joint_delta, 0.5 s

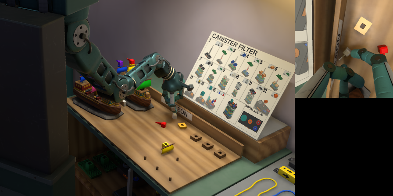R joints 9 35 64 -36 -60 -132, 639 -163 869, 14 -16 -98, -64 74 -21, 37, tips 0 29 107, 22 13 153, -22 13 152. Torso joints 700. Base. Camera -795 -590 1705, 82 32 -48, 39 -92 6

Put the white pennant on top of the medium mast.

R500502458486531527500t500501499i500500500m501500500 B500500500
